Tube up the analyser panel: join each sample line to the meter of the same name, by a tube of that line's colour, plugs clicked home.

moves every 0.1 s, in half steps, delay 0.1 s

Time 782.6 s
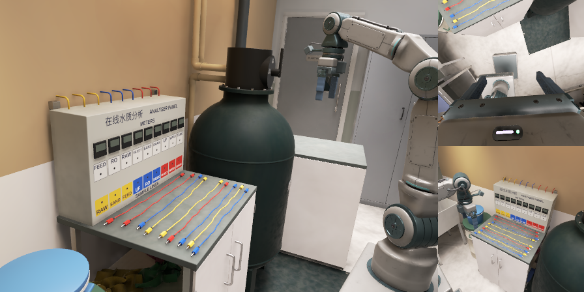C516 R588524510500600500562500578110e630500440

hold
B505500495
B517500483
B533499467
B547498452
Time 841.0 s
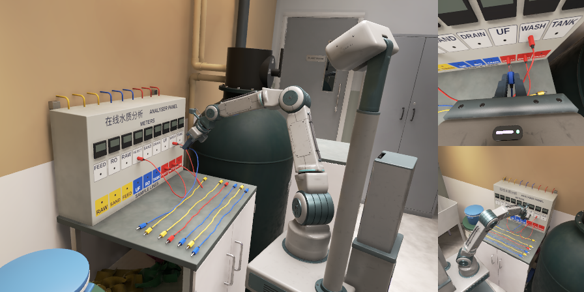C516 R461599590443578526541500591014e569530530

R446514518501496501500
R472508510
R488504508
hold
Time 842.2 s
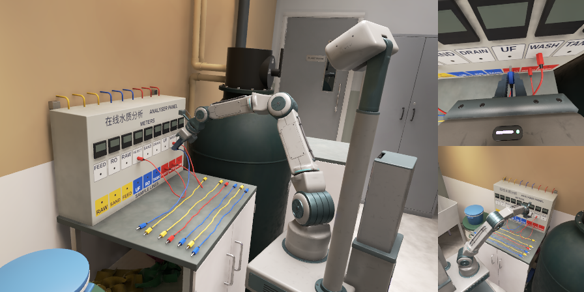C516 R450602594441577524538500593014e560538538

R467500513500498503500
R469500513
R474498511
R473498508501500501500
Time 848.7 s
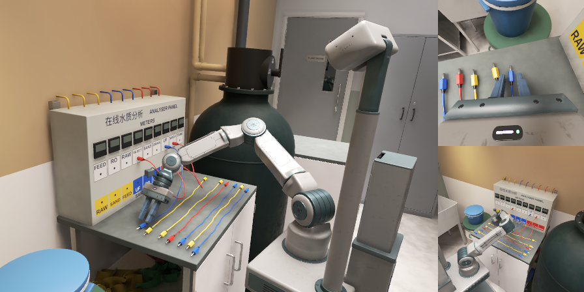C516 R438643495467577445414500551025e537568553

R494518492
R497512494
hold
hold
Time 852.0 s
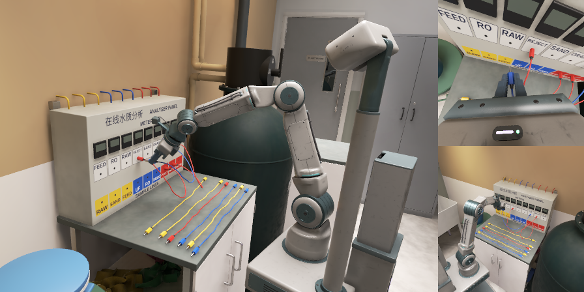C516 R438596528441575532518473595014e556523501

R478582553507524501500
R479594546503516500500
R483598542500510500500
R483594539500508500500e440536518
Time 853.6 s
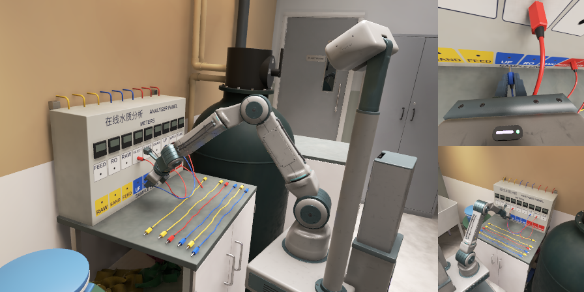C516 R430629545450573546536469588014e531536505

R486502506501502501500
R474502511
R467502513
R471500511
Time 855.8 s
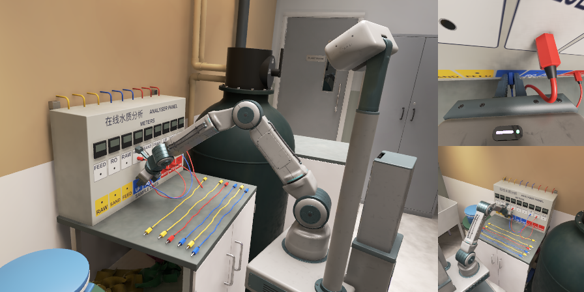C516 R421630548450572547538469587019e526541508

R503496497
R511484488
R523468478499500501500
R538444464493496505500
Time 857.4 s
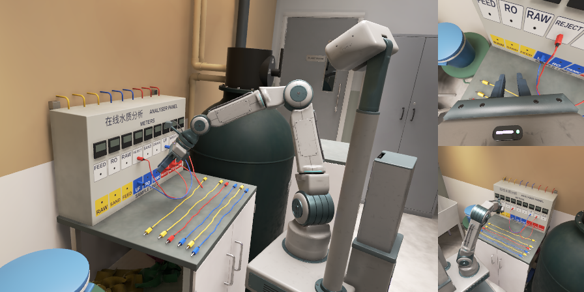C516 R448601516436577490484499599025e569526521

R515512457499460501500
R514516458499460501500
R514518458500460500500
R512522460499460499500
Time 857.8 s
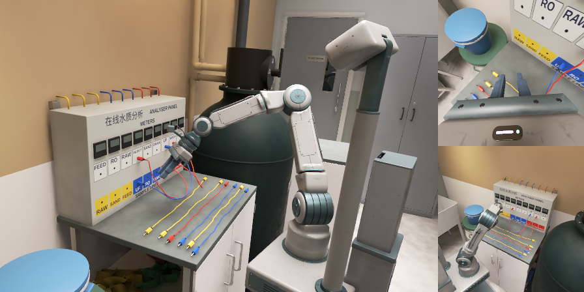C516 R451603507441576472457499590025e569533534

R510524460499460499500
R507528460500460500500
R504532463500462500500
R503538464500462500500
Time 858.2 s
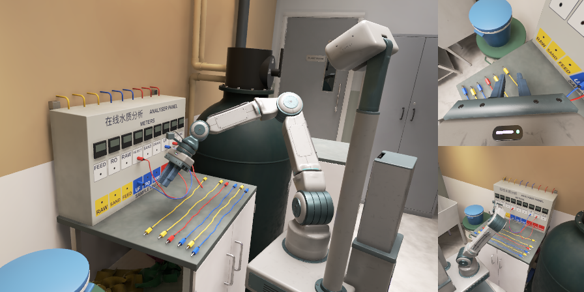C516 R453609499452576457433499574025e564542545

R500546467500462500500
R493556469500460500500
R486566471499460499500
R476578478500464500500
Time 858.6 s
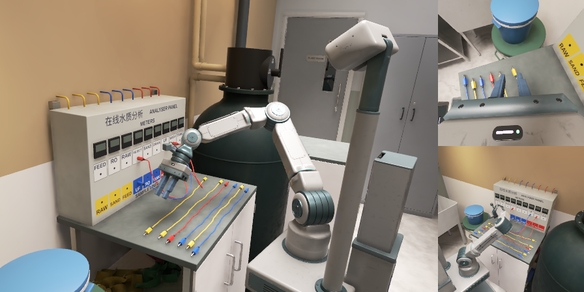C516 R453619492466576445415499553025e552556553

R470584486500470500500
R473572491500480500500
R477552498500488500500
R487526499
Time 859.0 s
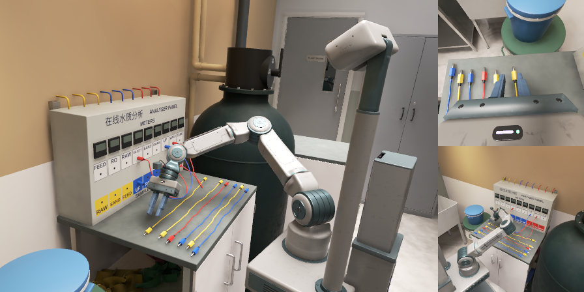C516 R447635489477576440406500535025e540569556

R494512500
R497504500500500500500
hold
hold
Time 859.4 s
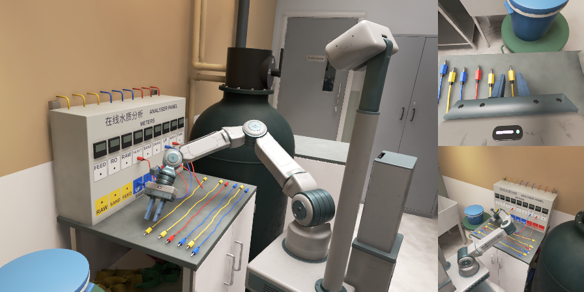C516 R446638489478576439406500534025e538570556

hold
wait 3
R498514496
R498528493
R498532490
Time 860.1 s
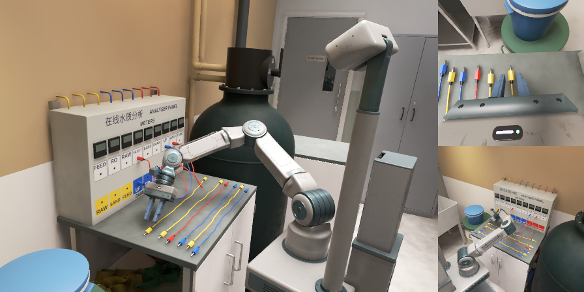C516 R445640489478576439406500534025e537571556

R498526490
R497520489
R497518492
R500512494
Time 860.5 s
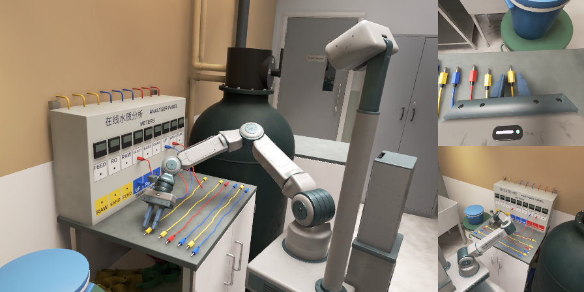C516 R445645487478576439406500534025e536573556

R500504497
hold
R500498500500500500475
hold
R500500500
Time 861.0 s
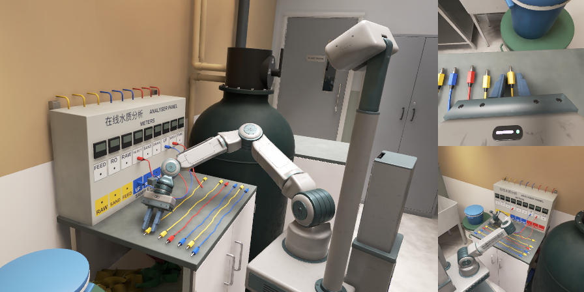C516 R445646486478576439406500534025e535573555

hold
hold
hold
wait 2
R508480497
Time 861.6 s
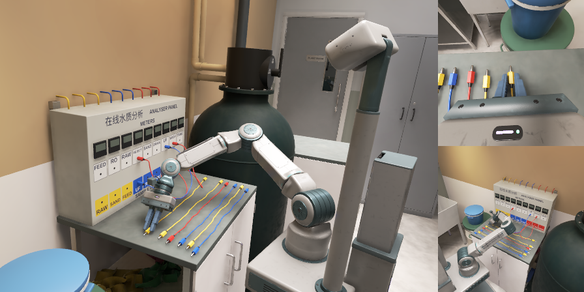C516 R444646486478576439406500534014e535574555

R517460494500504500500
R524448489500516500500
R524450489500528500500
R522458488500534500500
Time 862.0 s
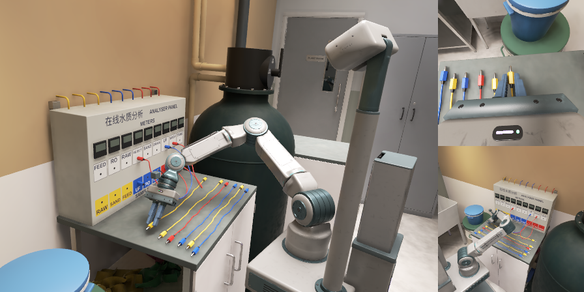C516 R448637484472576442410500544014e542563553

R518466489501538499500
R512468492501538499500
R508466494501538499500
R504464496503538497500
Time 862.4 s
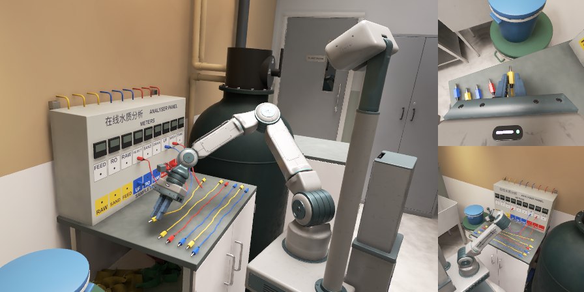C516 R451630482458577452425500566014e549546543

R501460496503540497500
R496456496506540497500
R490452499504538496500
R485450502505538494500
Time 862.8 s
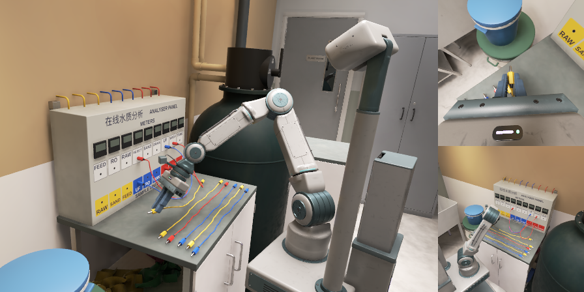C516 R451622482449579466444500583014e554534529

R479448505504538493500
R473448505503538494500
R471452508501538496500
R467456513501538499500
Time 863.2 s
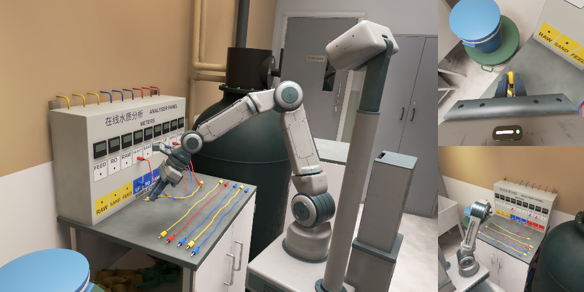C516 R446610482446582483471501596014e556524507

R464458513501540501500
R460464515501540501500
R458468516502538504500
R454474518500538506500
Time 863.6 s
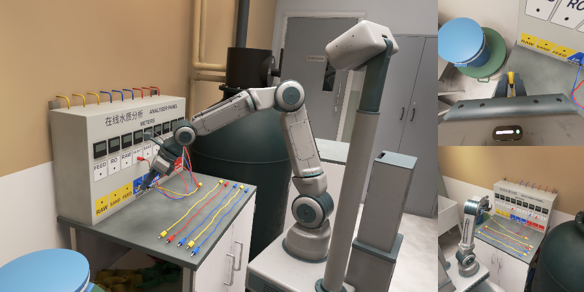C516 R437603485443582500499500600014e553523498

R453478519500538508500
R449482521500538508500
R443486524503538508500
R429496530502532507500
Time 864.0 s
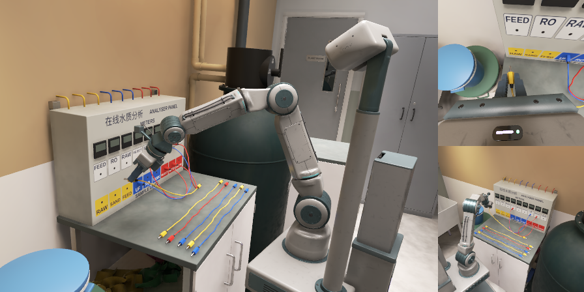C516 R427599489441579516526500597014e545526493

R418506533502524507500
R428514531502514504500
R450512522
R474508511
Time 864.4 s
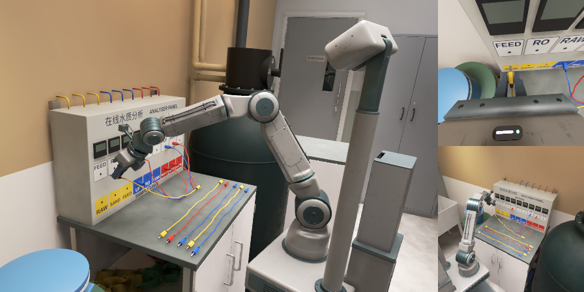C516 R412601495441577524537500593014e532533493

R488504508
hold
R499500501500502500500
hold
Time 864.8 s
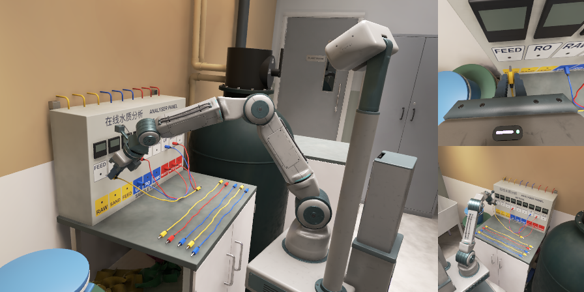C516 R411601496441577524537500593014e531534493

R500500500500500500500
hold
hold
hold
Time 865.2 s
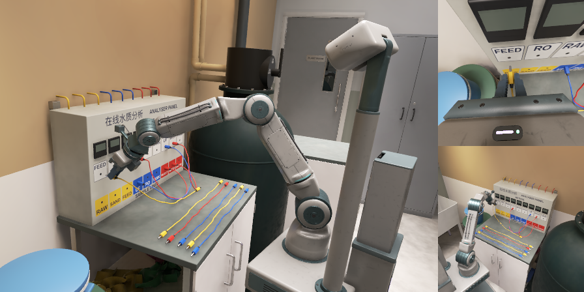C516 R411602496441577524537500593014e531534493

hold
hold
R487500505
R473500508500502500500e476518511
R469500510
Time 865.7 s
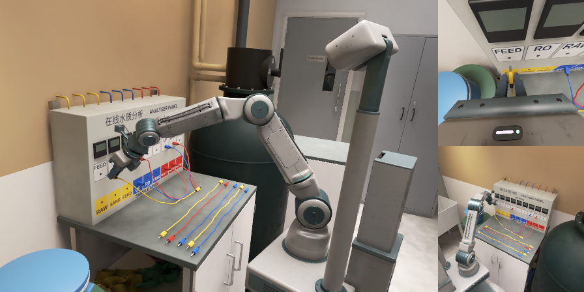C516 R409601496441577524538500593014e528536494

R474500511
R476498511
R477502514501500501500
R471500517503498503500
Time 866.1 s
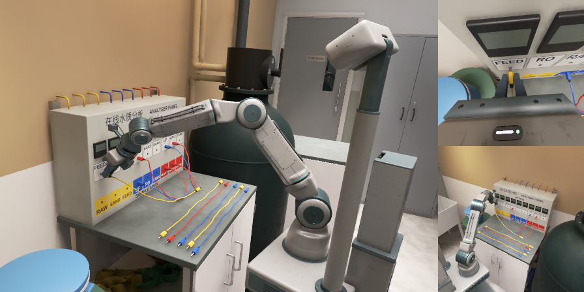C516 R404602498442577525538500592014e524540496

R468502520504498504500
R467502521
R466502523503500508500
R473502521503500508500
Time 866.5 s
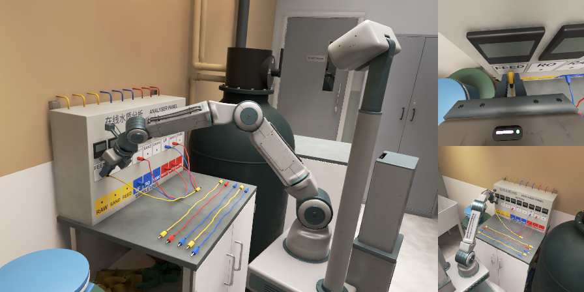C516 R402602499442578525537498593014e522542496

hold
R482500514502500507500
R490500507500502506500
R499498501499502504500
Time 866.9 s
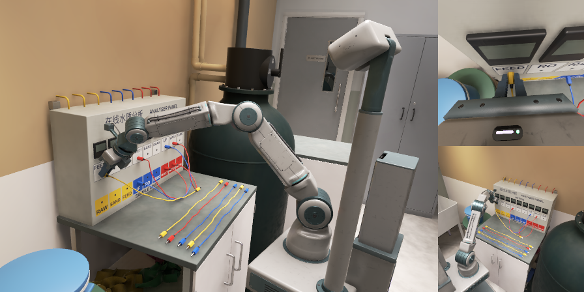C516 R402602499442578525537499593014e522541496

R503498500
R504498501500502503500
R504498501
R504498501
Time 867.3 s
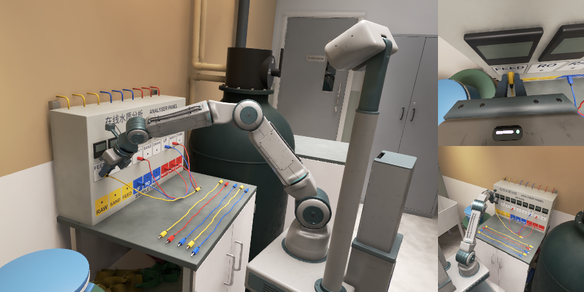C516 R402602499441577524538500593014e523540496

R503498500
R504498498
hold
R504498498500500500511
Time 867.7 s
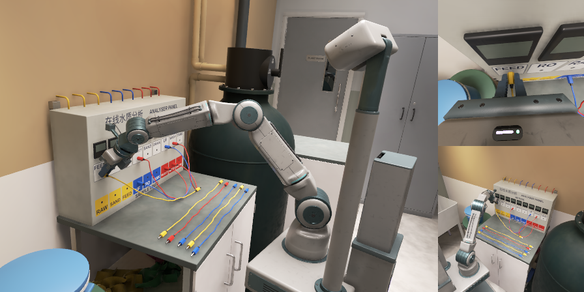C516 R402602499441577525538500592014e523540496

hold
hold
hold
R503498500
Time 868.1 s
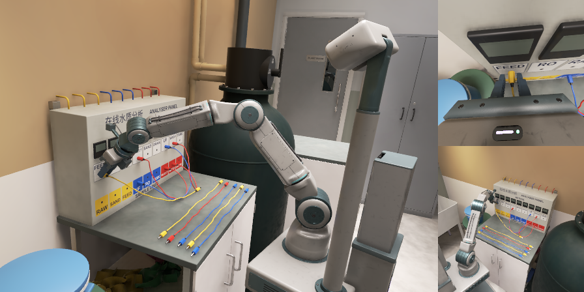C516 R402601499441577524538500592025e524540495

R515482498500502500500
R531466493500504500500
R556458483500514500500
R574462481500524500500
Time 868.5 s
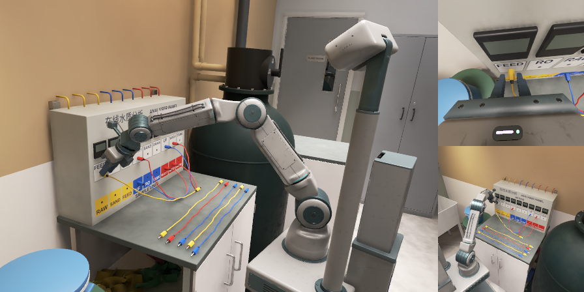C516 R406597497441577526540500592025e529535493

R582474494500534500500
R583490516500538500500
R578504539500540500500
R576510553500540500500
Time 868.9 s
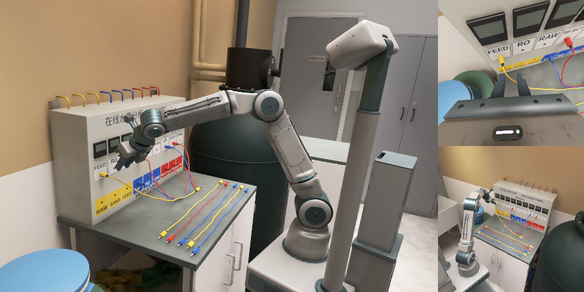C516 R423593498449576539561500580025e540528487

R575516566500542500500
R575518572500540497500
R575520575500540497500
R574520576500540500500
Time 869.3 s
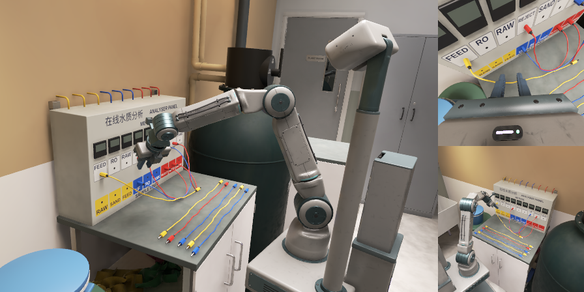C516 R439596512462577552581500559025e546525487

R573520575500540500500
R574518576500540500500
R574520576501542499500
R574520576501540499500
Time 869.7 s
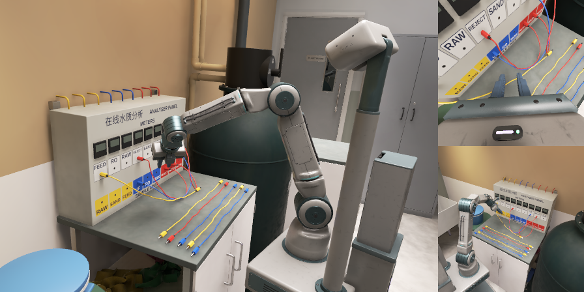C516 R454600528478577560594501533025e549524489

R574520573500540500500
R574520573500540500500
R570526575499540499500
R564534575499540499500e486510528
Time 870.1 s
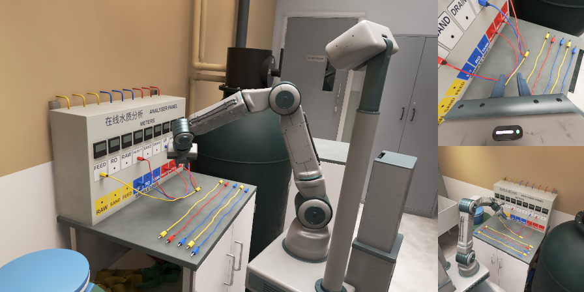C516 R469605543497577564600500504025e550524491

R557546580500540500500
R547558579500540500500
R532572575500536500500
R519582571501532499500
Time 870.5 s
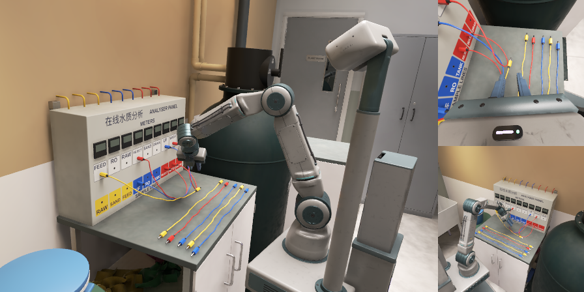C516 R479613558513577562598500479025e545526496

R503586565501528499500
R494586557500522500500
R489570542500516500500
R491550527500510500500
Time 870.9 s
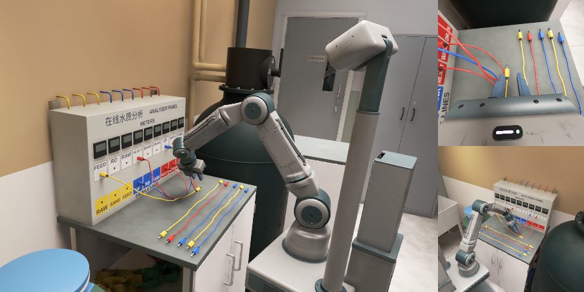C516 R480633573527577558591500458025e528539506

R492528515
R496512507501502501500
R499502501
R500502500500500500500
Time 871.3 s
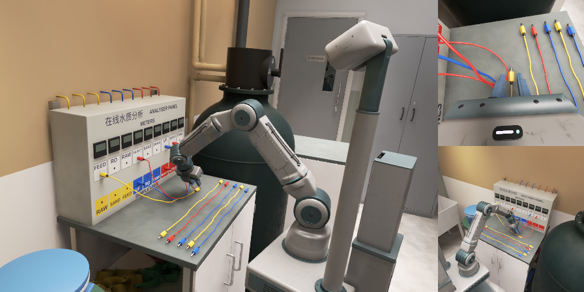C516 R479638576529577557589500454025e525542508

hold
hold
hold
hold
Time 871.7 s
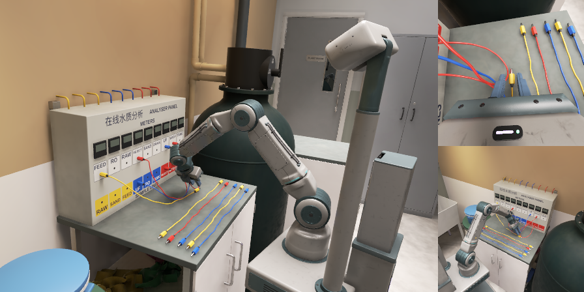C516 R479639576529577557589500454025e525542508

hold
R494510489500504500488
R488522478500508500500
R488528478500508500500
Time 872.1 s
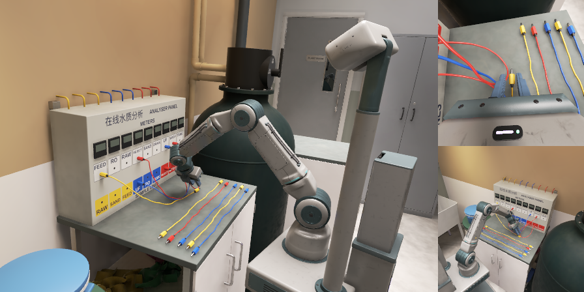C516 R478640574530577557588500453013e523544508

R492526488
R497524494500502500500
R497522497500500500508
R500514500
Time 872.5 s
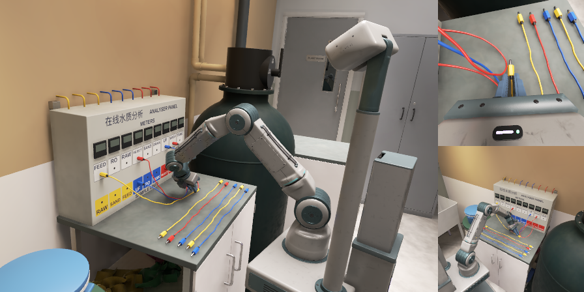C516 R477646572532577556587500450014e520546507

hold
hold
hold
R505500507
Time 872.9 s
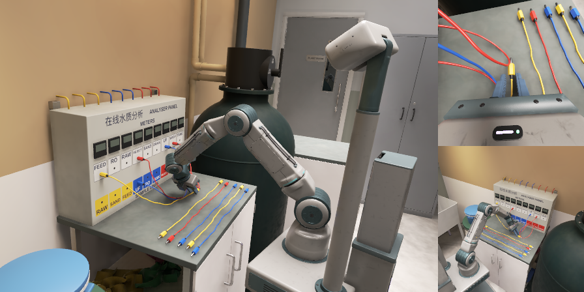C516 R477647572532577556587500450021e520547508

R508500512
R511500518
R509500517
R511500515
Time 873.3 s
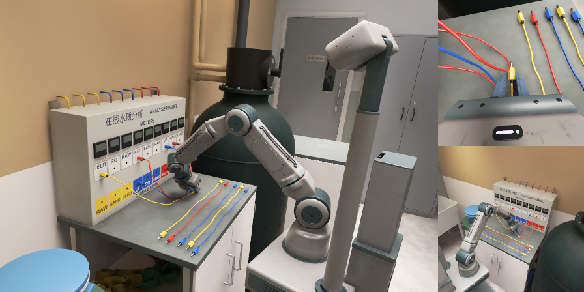C516 R479647575532577556587500450021e520547509

R508500512
hold
R500500503
R500500500500500500479
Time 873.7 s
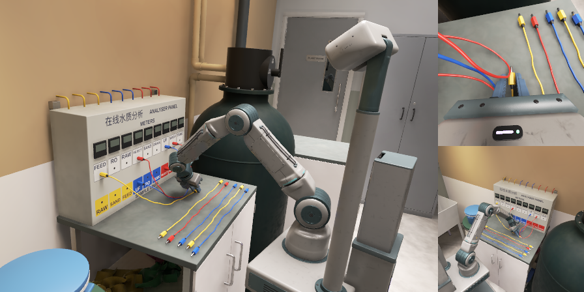C516 R480647577532577556587500450021e521546509

hold
hold
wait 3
R491498486
R485494472
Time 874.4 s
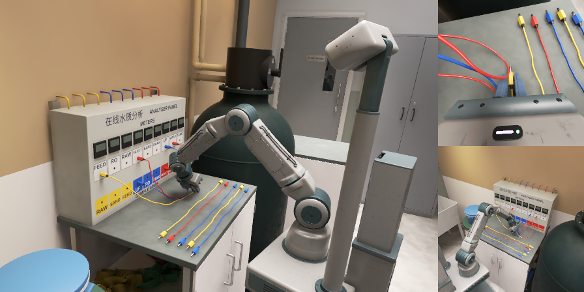C516 R480647577532577556587500450014e521546509

R484484464
R489472465e512484490
R494450471499492501500
R496428475497480503500
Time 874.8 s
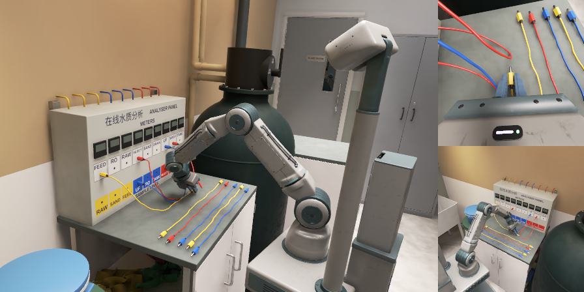C516 R476643569532577556587500451014e523543506

R491422478496470502500
R481428482496466502500
R475438486494464500500
R475438483496462502500
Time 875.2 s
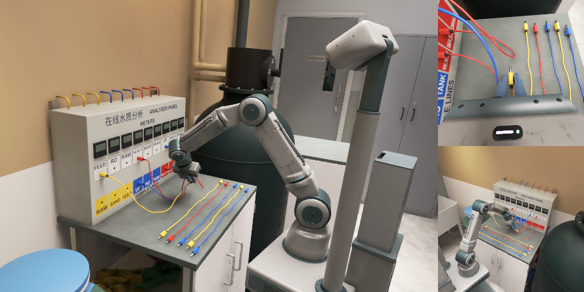C516 R474627565518579559596500471014e534533502

R474442479496462502500
R471444476497462500500
R469448474497462500500
R468450473497462500500
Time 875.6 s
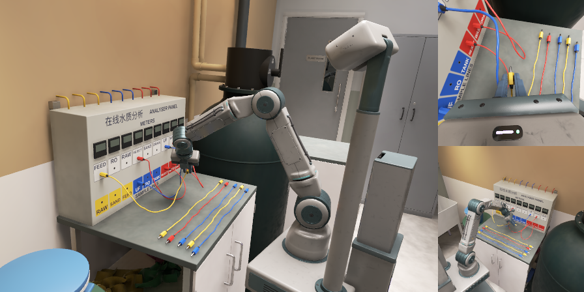C516 R468615560501580560600500498014e543528499

R468454470497462500500
R465456468500462500500
R462460465500462500500
R462464462500462500500
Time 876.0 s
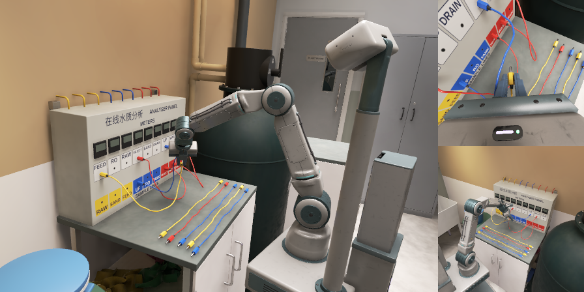C516 R461605554485581557597500526014e549525497

R460468461501462501500
R458470457501462501500
R457474455501462501500
R455478451501462501500
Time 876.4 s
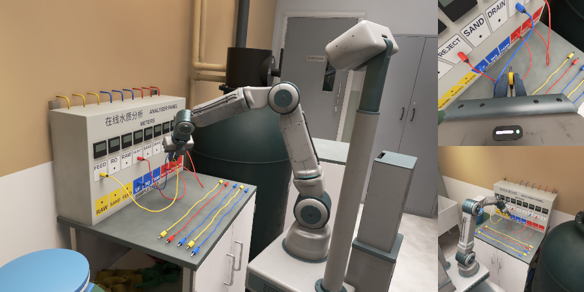C516 R453599545469580551586500551014e553523496

R455482448503462503500
R452486445502462504500
R450494448502462504500
R450506451503462503500
